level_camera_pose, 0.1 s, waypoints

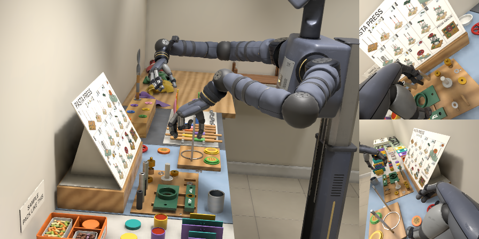R -23 463 1852, 49 73 -47, -69 0 -72, 62, tips 15 8 124, 24 85 125, 6 86 125, -10 40 66, -22 39 60. L 56 517 1429, 0 100 0, 100 0 -5, 62, tips 15 -8 124, 24 -85 126, 6 -85 125, -10 -40 66, -22 -39 60. Base. Camera 1521, 2 31 95, 100 -6 0
R494616713549573453431500428062t500500500i500500500m500500500r500500500l500500500 L514629607500600500600500495062t500500500i500500500m500500500r500500500l500500500 B500500500

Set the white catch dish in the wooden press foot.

Ri501500500r500501500 Lr500500499 B518500521
